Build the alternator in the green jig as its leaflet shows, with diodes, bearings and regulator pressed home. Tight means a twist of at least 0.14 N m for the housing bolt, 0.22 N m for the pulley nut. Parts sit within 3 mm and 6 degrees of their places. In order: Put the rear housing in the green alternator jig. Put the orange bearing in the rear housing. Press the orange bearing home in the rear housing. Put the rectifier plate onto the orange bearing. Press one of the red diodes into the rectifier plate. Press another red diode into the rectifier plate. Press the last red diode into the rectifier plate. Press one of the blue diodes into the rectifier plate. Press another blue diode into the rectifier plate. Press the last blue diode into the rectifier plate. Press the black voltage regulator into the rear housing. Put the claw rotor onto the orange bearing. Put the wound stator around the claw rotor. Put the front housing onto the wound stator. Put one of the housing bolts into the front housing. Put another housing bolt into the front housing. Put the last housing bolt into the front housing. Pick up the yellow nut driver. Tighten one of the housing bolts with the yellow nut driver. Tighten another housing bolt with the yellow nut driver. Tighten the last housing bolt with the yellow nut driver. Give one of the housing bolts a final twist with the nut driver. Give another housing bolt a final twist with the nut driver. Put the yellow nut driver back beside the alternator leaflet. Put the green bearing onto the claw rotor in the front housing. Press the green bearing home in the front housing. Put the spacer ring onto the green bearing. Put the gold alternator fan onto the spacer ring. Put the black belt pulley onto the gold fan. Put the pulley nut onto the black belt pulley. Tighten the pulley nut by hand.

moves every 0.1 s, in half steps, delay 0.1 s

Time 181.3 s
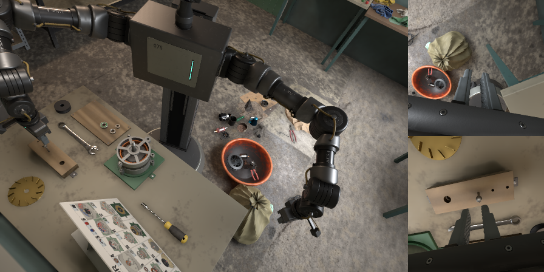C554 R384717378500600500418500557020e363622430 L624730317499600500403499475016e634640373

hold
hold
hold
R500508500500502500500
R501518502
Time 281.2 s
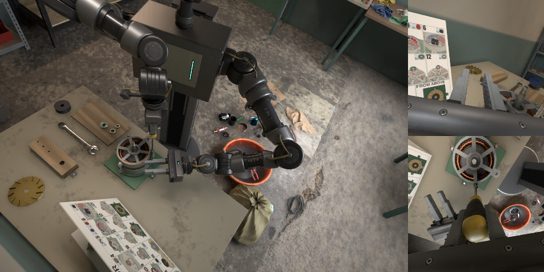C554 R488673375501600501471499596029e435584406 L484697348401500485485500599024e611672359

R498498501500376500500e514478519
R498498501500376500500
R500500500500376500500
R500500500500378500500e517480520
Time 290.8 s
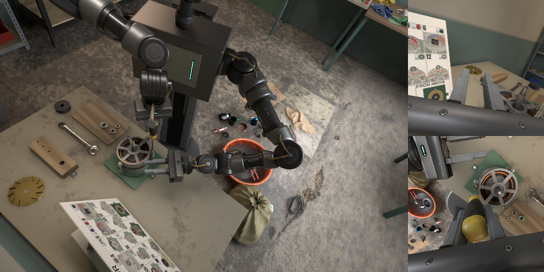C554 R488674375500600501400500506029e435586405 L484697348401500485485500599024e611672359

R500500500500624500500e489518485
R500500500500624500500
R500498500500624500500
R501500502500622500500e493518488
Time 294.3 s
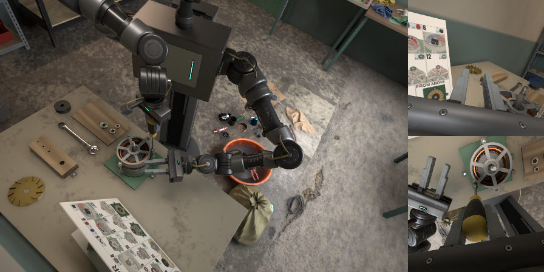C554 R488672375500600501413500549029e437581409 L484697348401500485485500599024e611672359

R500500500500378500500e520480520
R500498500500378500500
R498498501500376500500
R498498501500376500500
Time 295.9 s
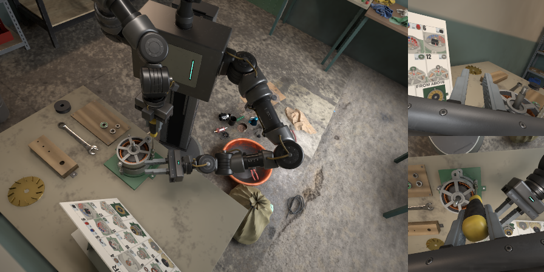C554 R489673375499600499591500458029e446573418 L484697348401500485485500599024e611672359

R500506500
R500508500
R500508500
hold
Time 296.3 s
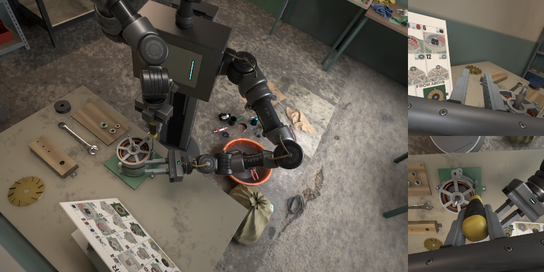C554 R489674375499600499590500457029e446573417 L484697348401500485485500599024e611672359

hold
R498502501500548500500
R498502501500598500500
R498502501502620499500
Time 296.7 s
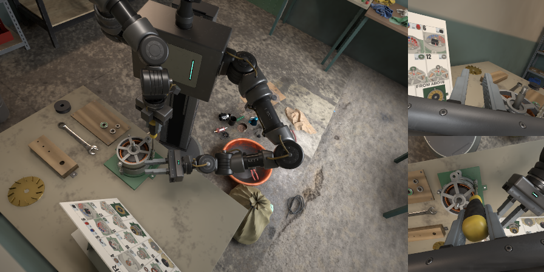C554 R489674375499600499572500431029e445575416 L484696348401500485485500599024e611672359

R498502501502624499500
R500502500500624500500
R501502502500626500500
R501502502500626500500e484518482
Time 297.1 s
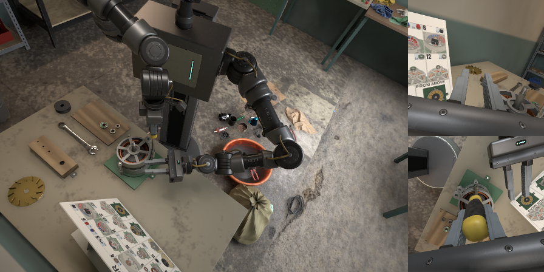C554 R489674375499600500491499400029e441579411 L484697348401500485485500599024e611672359

R498502501502624499500
R498502501502622499500
R498502501502624499500
R501502502500624500500e487520482
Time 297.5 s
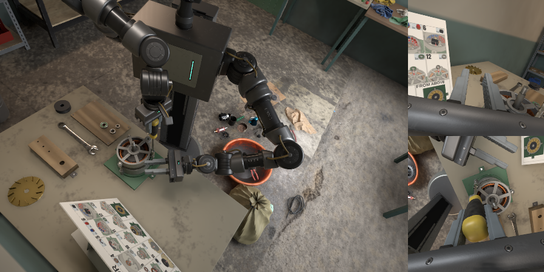C554 R488674375499600500418500443029e437583407 L484697348401500485485500599024e611672359

R501502502500624500500
R501500502500622500500
R501500502502624499500e484520482
R498500501502624499500
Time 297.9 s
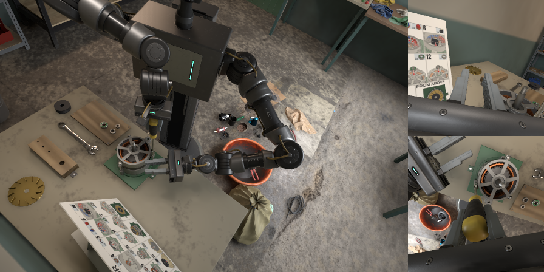C554 R489674375500600500404500528029e434587404 L484696348401500485485500599024e611672359

R498502501502624499500
R501502502502624499500
R501500502503624500500e496518488
R501500502503624500500e502502499
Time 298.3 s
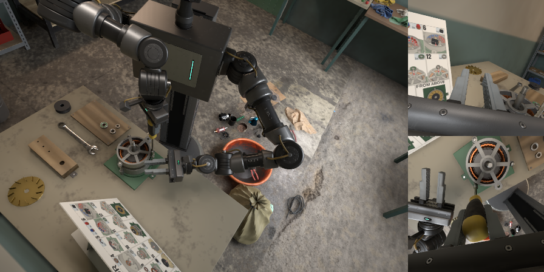C554 R489675375501600500461500592029e432591401 L484697348401500485485500599024e611672359

R500500503502624499500e500500500
R500500503502624499500
R500500503502622499500e503500500
R501500502503622500500
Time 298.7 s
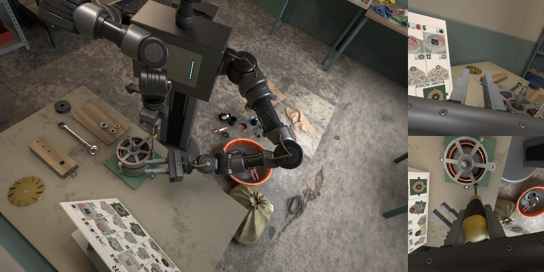C554 R489675375501600499546501589029e432591401 L484697348401500485485500599024e611672359

R501498502503616500500e502506496
R500498503503574500500
R500498503503530498500
hold
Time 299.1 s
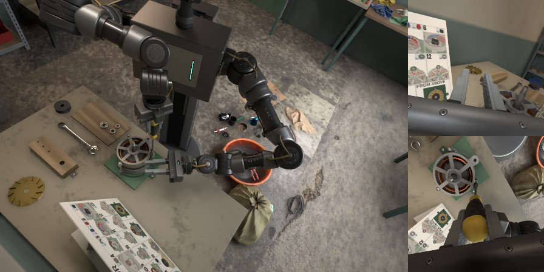C554 R489675375500600498586501550029e432592400 L484697348401500485485500599024e611672359

hold
hold
R502488503e503488508
R501476504503498500500e506474518
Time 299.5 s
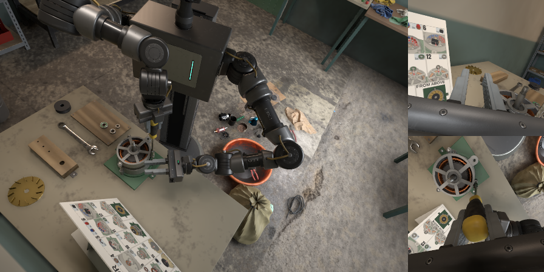C554 R489673375501600499586500551029e432592400 L484697348401500485485500599024e611672359

R497468502500490500500e505464526
R495470504500478500500e502468526
R491480504500458500500e495478521
R486492505500438500500e492484516
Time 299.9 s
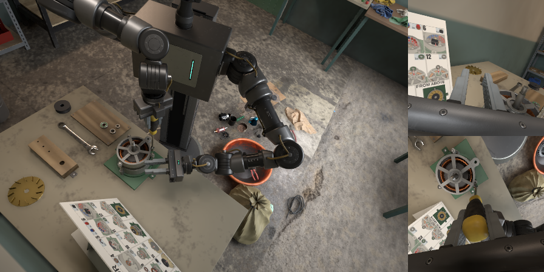C554 R487669376501600500573500568029e432586405 L484697348401500485485500599024e611672359

R483496510498422501500e487484517
R481496511498410501500e485488513
R479496513500406503500
R479496513501404502500
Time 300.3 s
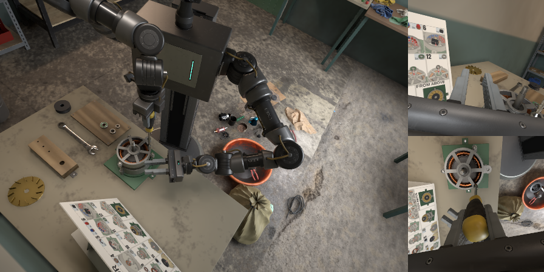C554 R484668378500600499526501596029e429583408 L484697348401500485485500599024e611672359

R479496513500402500500
R480496510500404500500
R479496513501404502500e488482521
R479496513500404503500e491480524
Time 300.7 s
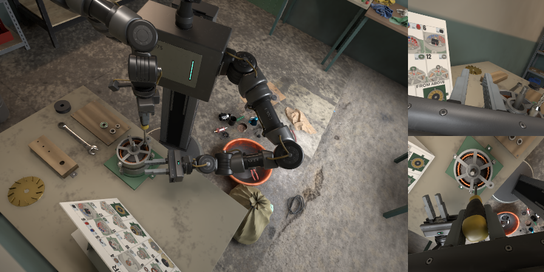C554 R480668380500600500459500591029e426580412 L484697348401500485485500599024e611672359

R481496511498402501500e489480523
R481496511500404500500e488484521
R479496513501404502500e488484521
R479496513501404502500e488486521
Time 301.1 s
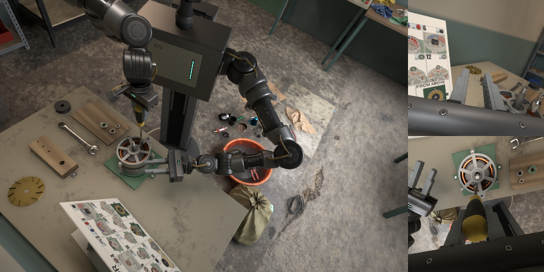C554 R476667383499600500410500543029e424577416 L484697348401500485485500599024e611672359

R481496511500404500500e488486521
R481496511500404500500e488486521
R481496511500402500500e488486521
R479496513501404502500e490488520
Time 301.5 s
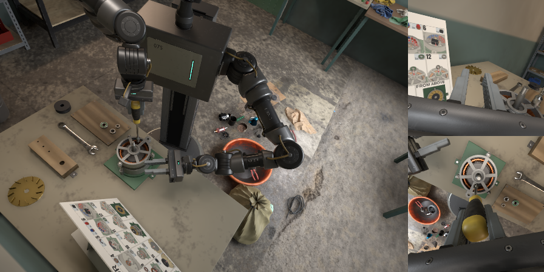C554 R472666385500600499403500475029e421574420 L484696348401500485485500599024e611672359

R479496513501404502500e490488520
R478496511501402502500e489488523
R481496511500402500500e488488521
R481496511500404500500e488490521
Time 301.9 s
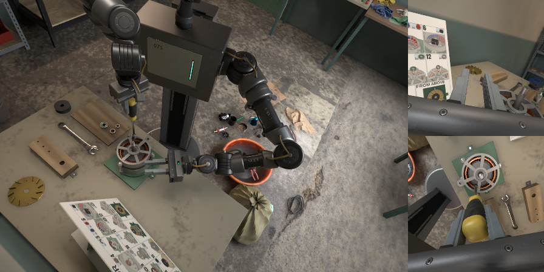C554 R468666387499600500441499419029e419571425 L484697348401500485485500599024e611672359

R481494511501404502500e490490520
R481496511501408502500e491492519
R483498510503420500500e492492516
R486500508502436499500e494494512
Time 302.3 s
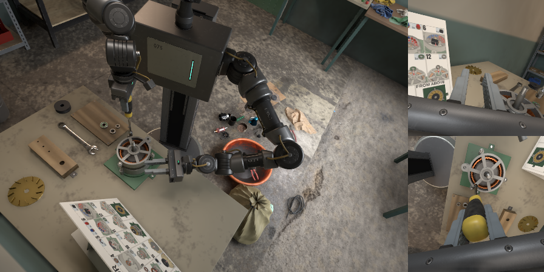C554 R464665390499600500501500400029e417570428 L484696348401500485485500599024e611672359

R492504506500458500500e496498505
R495508504500478500500
R498508501500490500500
R500506500
